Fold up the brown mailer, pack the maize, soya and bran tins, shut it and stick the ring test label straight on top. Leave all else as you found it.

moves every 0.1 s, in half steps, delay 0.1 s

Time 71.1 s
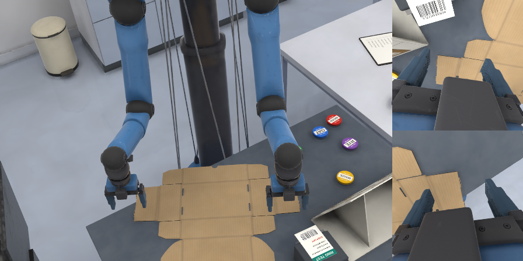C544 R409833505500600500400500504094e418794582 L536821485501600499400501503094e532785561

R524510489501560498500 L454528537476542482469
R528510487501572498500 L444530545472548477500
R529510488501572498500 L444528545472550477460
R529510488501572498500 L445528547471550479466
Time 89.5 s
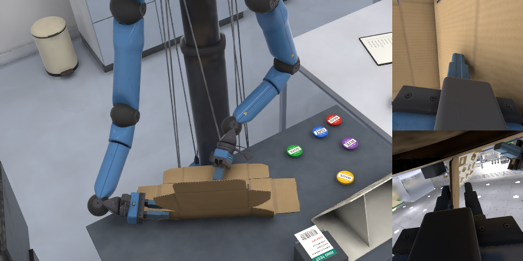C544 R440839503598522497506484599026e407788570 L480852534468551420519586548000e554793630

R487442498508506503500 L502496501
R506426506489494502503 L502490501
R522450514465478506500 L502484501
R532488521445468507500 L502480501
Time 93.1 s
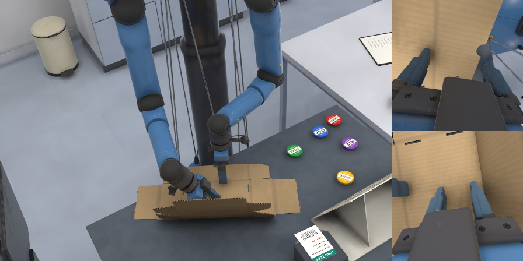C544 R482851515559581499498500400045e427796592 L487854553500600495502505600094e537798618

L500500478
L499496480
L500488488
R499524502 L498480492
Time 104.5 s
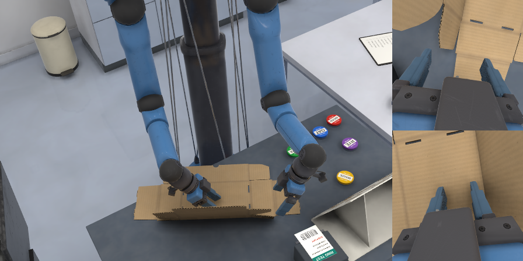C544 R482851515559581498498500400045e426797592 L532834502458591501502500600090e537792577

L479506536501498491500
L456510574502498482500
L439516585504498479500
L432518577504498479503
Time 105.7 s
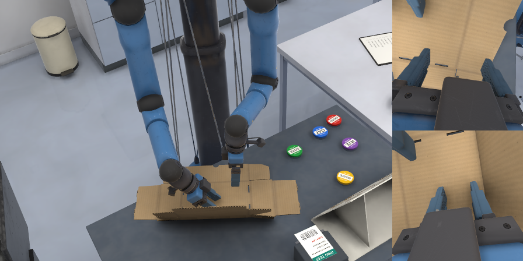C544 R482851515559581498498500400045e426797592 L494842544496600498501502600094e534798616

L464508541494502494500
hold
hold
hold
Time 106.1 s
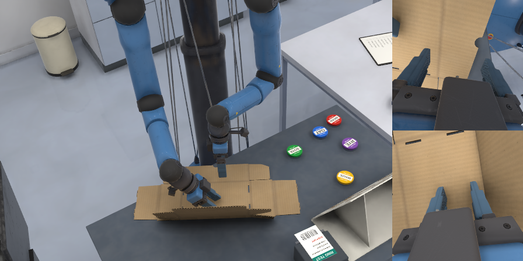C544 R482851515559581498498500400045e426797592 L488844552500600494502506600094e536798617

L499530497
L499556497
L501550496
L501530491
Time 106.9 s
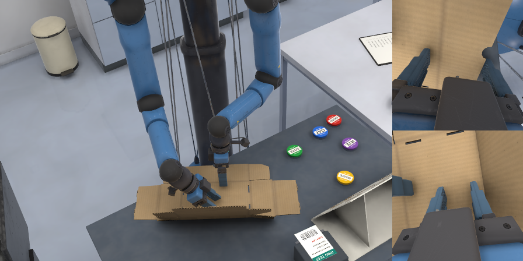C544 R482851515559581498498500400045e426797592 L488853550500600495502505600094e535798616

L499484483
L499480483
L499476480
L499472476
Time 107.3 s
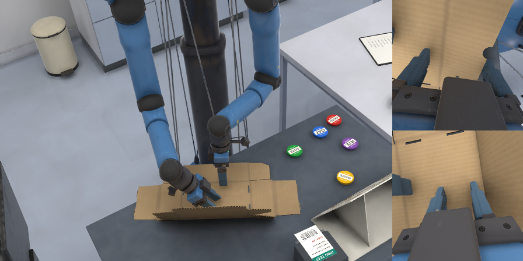C544 R482851515559581498498499400045e426797592 L488850549500600496502504600094e534798615

L498468470
L499466466
L499464458
L500468452496500499489
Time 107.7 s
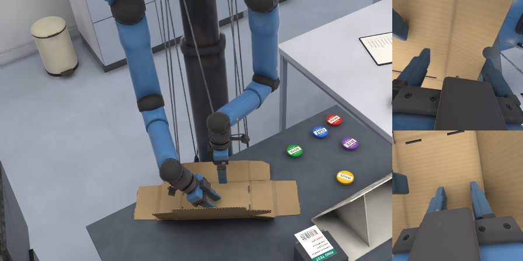C544 R482851515559581498497499400044e427797592 L488842544500600496503504600094e531798611

L506474444
L512484438497498501472
L516498436
L516510436496500499484
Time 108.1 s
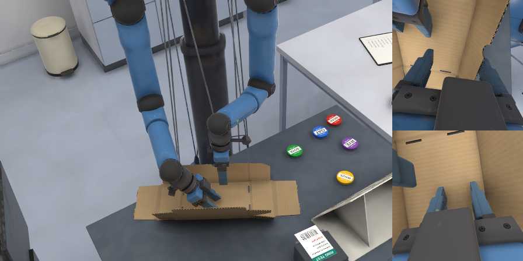C544 R482851515559581498498499400044e426797592 L489838535499600496502504600068e527798603

L511520443
L508530448498500499500
L505540453
L503538463
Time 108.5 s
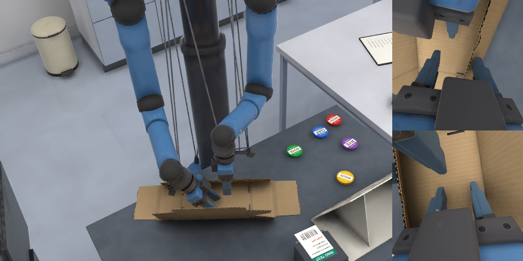C544 R482851515559581498498499400044e426797592 L491843524500600496502504600060e524797596

L502508494
L503482517496500499510
L499470538
L494464549496500499524
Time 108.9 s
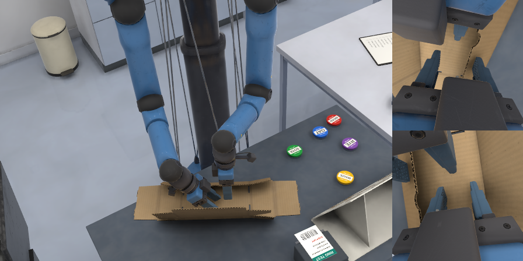C544 R482851515559581498498500400044e426797592 L491841525500600496502504600060e525798599

L489450550494500501500
L492440541495500504527
L521456504499498509500
L553482463500494514500
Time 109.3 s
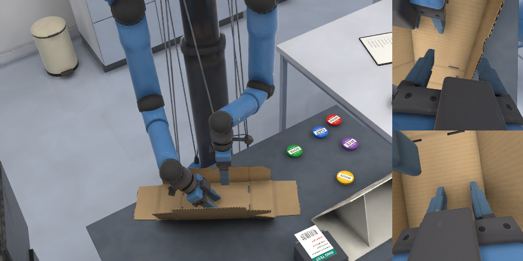C544 R482851515559581498498499400044e427797592 L490830534498600492502508600087e528798605

L573502440500494519500
L582514434500494519500
L586514435500496519500
L585512436502498518503
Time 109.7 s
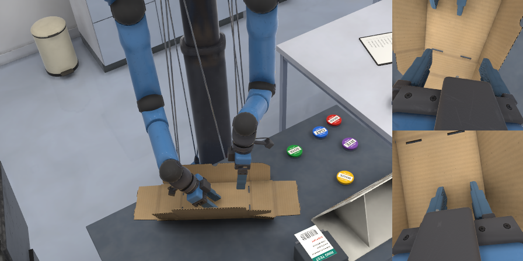C544 R482851515559581498498500400044e426797592 L507831522484598491496508600087e529798601

L583512435506500520500
L583512432507504522500
L573514426508510524500
L558514426510512525500
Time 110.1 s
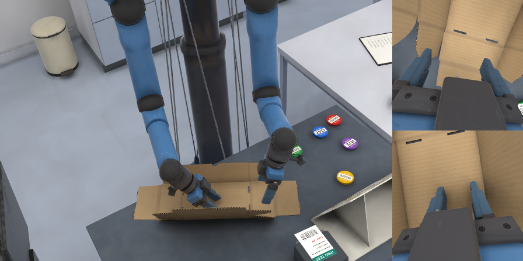C544 R482851515559581498498499400044e426797592 L525833508467594496497503600090e534795584

L536508452506508516500
hold
hold
hold
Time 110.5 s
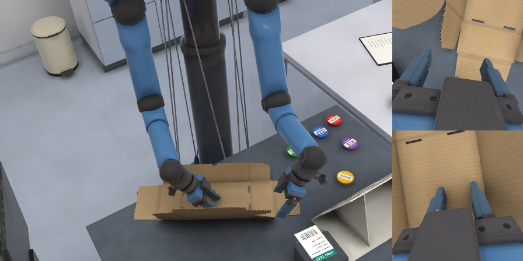C544 R482851515559581498498500400044e426797592 L532835500458591501503500600090e538792576

hold
hold
L482540495
L467572500500502500497
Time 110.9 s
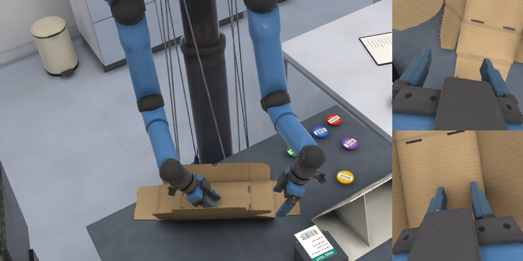C544 R482851515559581498498499400044e426797592 L530838500458591501502500600090e537792577

L472558517
L484528535497500498500
L492504545495498489500
L490492548494500480500
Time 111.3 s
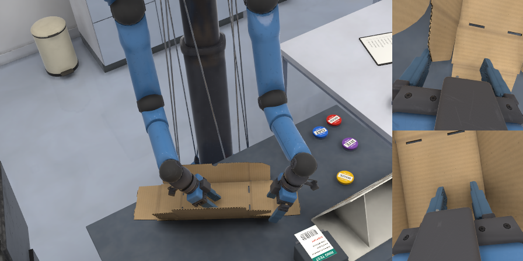C544 R482851515559581498498500400044e426797592 L526846506460592499503502600087e534795586

L474488543494500472460
L456492538493500471460
L441504531495502478460
L435514522496502488472
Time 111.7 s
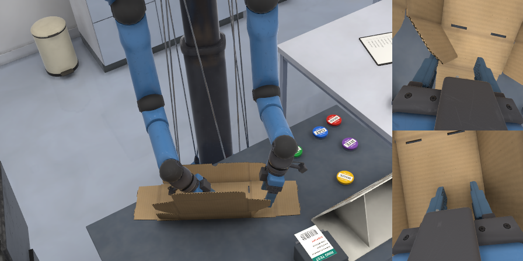C544 R482851515558581498498499400044e427797592 L520842515479597492502508600051e530798599

L433516511496500495500
L434512502496500499500
L435514486494502501500
L440518475494502501500
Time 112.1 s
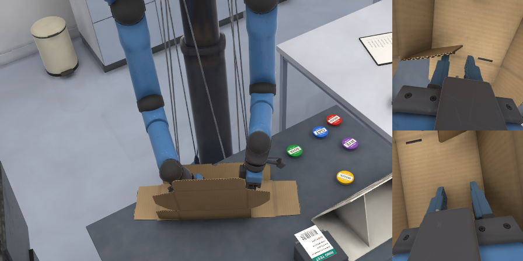C544 R482851515559581498498499400044e426797592 L505845517483598488503512599030e528798601

L454518468
L467518466
L479516470
L493510481
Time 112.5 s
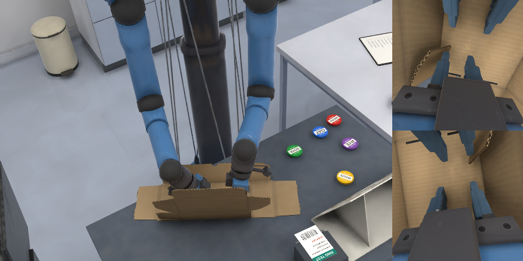C544 R482851515559581498498500400044e426797592 L496848510483598487503514599030e526797594

L518490512
L543470540
L563452542504500501500
L571436527507500500500
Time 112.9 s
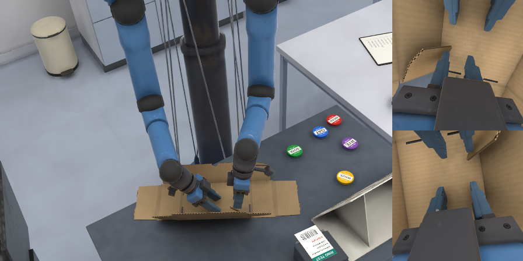C544 R482851515559581498498499400044e427797592 L502844515482598487503514599030e528798600

L561420509508500498500
L549416506506500499486
L547454538
L548498580501502498470
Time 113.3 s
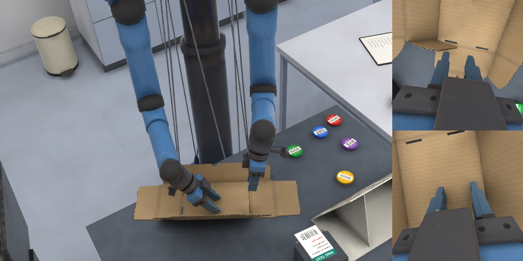C544 R482851515559581498498500400044e426797592 L514828519482598490503511599030e529798601

L548520606503502495500
L548526613506500494500
L548532608508500498500
L544538594508498503500
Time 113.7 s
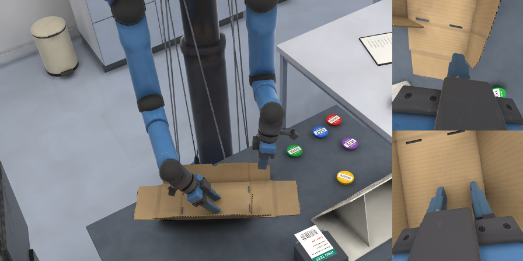C544 R482851515559581498498499400044e427797592 L524832543484598493504508600000e528797625

L520558549
L498574499502500501500
L493550457
L494514433
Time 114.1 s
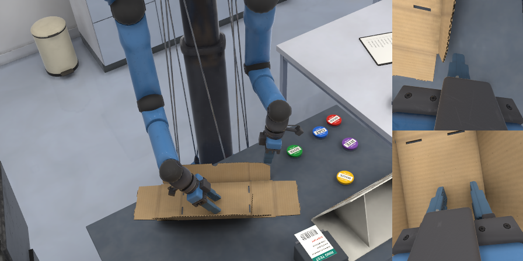C544 R482851515559581498498499400044e427797592 L527845550482598495503505600000e527796629

L486496426
L472498429
L456500440
L442502450
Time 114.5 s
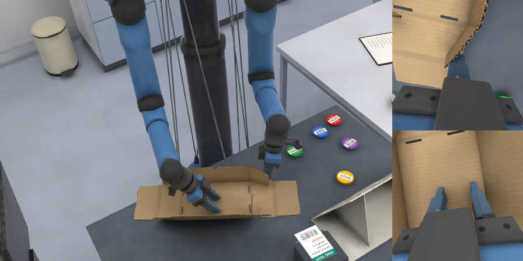C544 R482851515558581498498499400044e426797592 L523844535482598495503505600000e529798615

L433506463
L429508477
L429510499
L432510515
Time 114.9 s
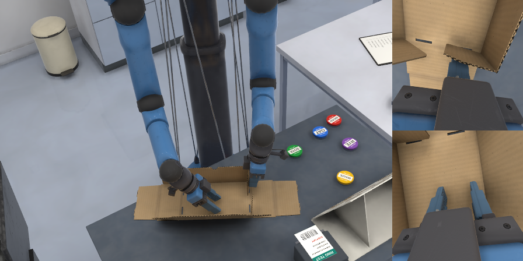C544 R482851515559581498498500400044e426797592 L509845529483598496503505600000e530799610

L445512529
L459514533
L475514531
L485510523
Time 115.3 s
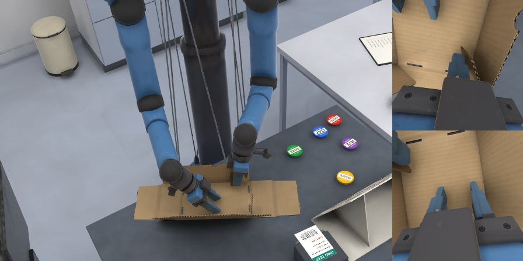C544 R482851515559581498498499400044e426797592 L497848535483598495503505600000e531798614

L494506513
hold
hold
hold
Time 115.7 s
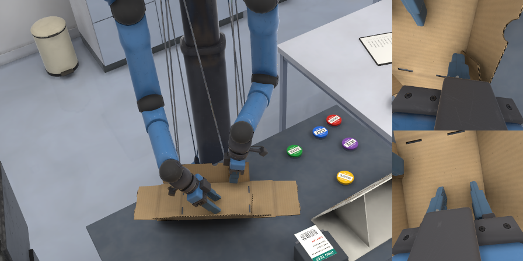C544 R482851515559581498498500400044e426797592 L496849538483598495503506600000e532798616

hold
hold
L501502498
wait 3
L521492471
L542478447
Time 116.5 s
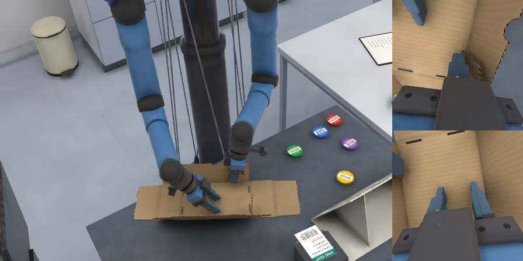C544 R482851515559581498498499400044e427797592 L497849537483598495503505600000e531798614

L557462449
R501522506 L565448466
R500506500 L554436483
R496486495501500503509 L533430493500500500512
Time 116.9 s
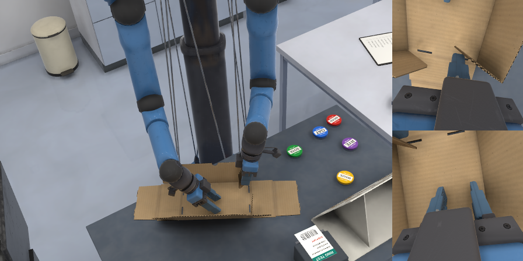C544 R482851515558581498498500400044e427797592 L510839529482598495503505600000e529799608

R470462495498500503500 L506442499500498500500
R439446498496500507519 L478462500497496501531
R412450502494500508500 L459492497
R396458501494500508529 L447516494500498500540
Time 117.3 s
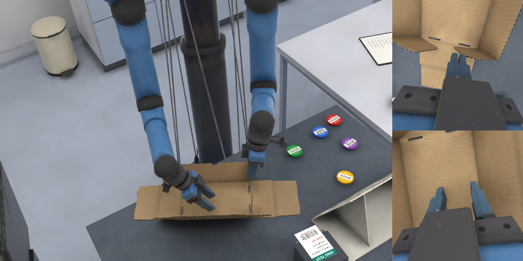C544 R473843514555583497498498400053e424797595 L509828528482598494501507600016e529799606

R390464497493502510500 L447532489504500498527
R387468490494504513509 L456542487505502496532
R386472485498504513500 L459544485505502496500
R386476480502502511500 L458546487503500495500
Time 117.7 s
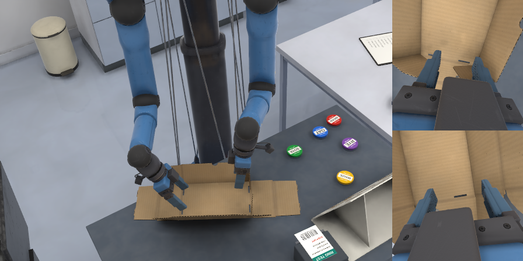C544 R448835512549587492496493400083e421797595 L498836525484599496502504600070e527798601

R386490473508500510500 L451552484504502493500
R396502470513498509500 L446556484506502492500
R435504479510498507500 L464538489
R477502492
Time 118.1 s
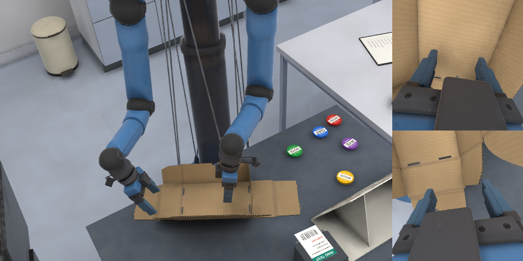C544 R425834506543590498497499400083e416795584 L487848522490599501503500600070e524797595

hold
hold
hold
hold
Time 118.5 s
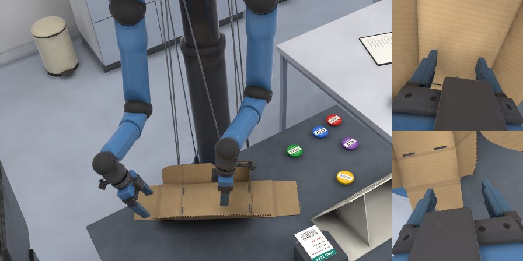C544 R425834506542591498497499400083e416795584 L488847522489599500503500600070e524797595

L497500501
hold
hold
hold
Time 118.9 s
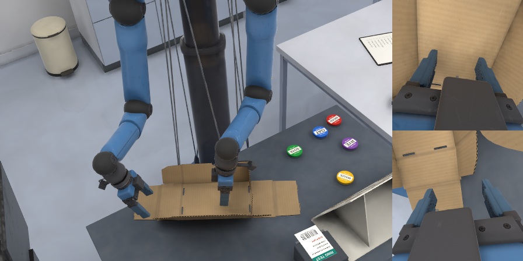C544 R425834506542591498497499400083e416795584 L487848522489599500503500600070e524797595

R516530498500500500503 L501520503
R528558497 L501540503
R532564502 L501540503
R531550511499500502483 L500526500
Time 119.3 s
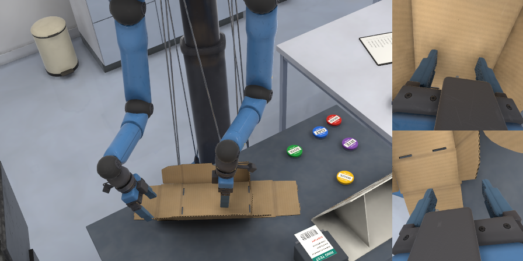C544 R429842506542591498497500400086e418795586 L487853522489599500503500600070e524797596

R523520530498500511500 L500518500
R517490543496500521460 L500518500500500500500
R528482545495500526463
R545488537496500528462
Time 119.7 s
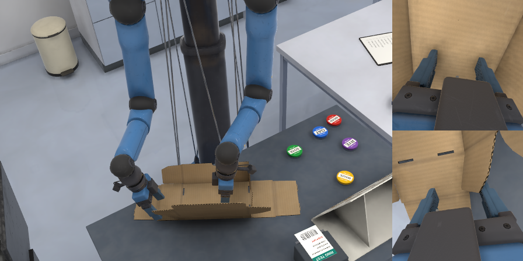C544 R434844513532595495497496400061e421797596 L487853522490599500503500600070e524797595

R556492525495500526500
R561498516495500516500
R565504507494500506500
R566508498494500501500
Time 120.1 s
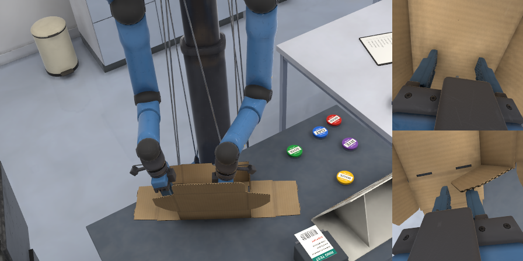C544 R446843519517598491497491400030e423798602 L487853522490599500503500600070e524797595

R563514484493500500500
R558520471
R546522466498500499500
R533520464
